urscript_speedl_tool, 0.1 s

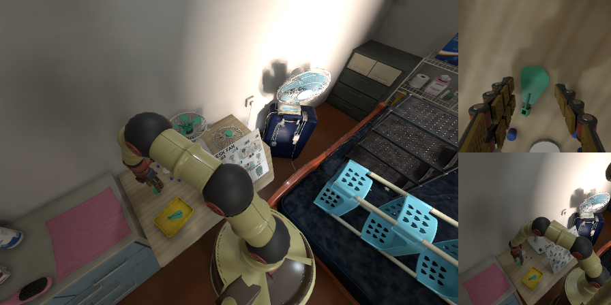R -414 919 422, 0 100 0, -94 0 34, 55. Base. Camera 965, 0 81 58, 100 0 0

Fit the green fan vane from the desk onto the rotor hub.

speedl(in_tool([0.006, 0.004, 0.075, 0.00, 0.00, 0.00]), a=5)
rq_move(150)
set_base([0.000, 0.000, 0.00])
